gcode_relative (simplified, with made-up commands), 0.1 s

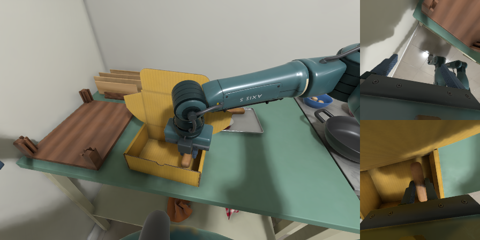R 394 -71 59, 17 -6 -98, -39 -92 -1, 25. L 355 426 133, 0 0 -100, 0 -100 0, 110. Base. Head -7 41. Camera 113 -10 433, 75 -9 -66, -12 -99 0

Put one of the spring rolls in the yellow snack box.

T1 G91 G1 X0.0 Y-0.2 Z-9.2 A0.0 B0.0 C0.0 S24.4
